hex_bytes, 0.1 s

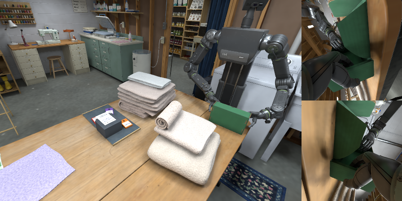R 472 594 872, -46 46 -76, 84 -6 -54, 35, tips 13 16 104, 18 63 105, 4 63 105, -11 64 102, -23 65 92. L 632 593 738, -67 46 -58, 67 7 -74, 35, tips 12 -16 105, 17 -63 105, 4 -63 106, -10 -64 102, -23 -66 92. Base. Camera 654, 2 51 86, 100 -3 0

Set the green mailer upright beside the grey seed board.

800800800800800800A8780081A8008007E68008007E68008007E68008007E6800800800800800800800AFE8007E680080081A80080081A80080081A80080081A800800800800
